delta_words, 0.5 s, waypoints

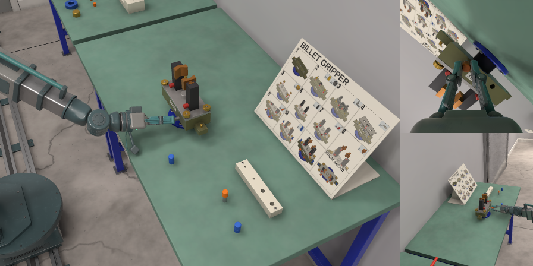R -98 973 976, 95 20 26, -32 71 63, 16. Base. Camera 1027, 0 73 69, 100 0 0

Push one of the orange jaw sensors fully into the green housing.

R right 13 down 1 away 6 tipaway 0 close 7 B500500500
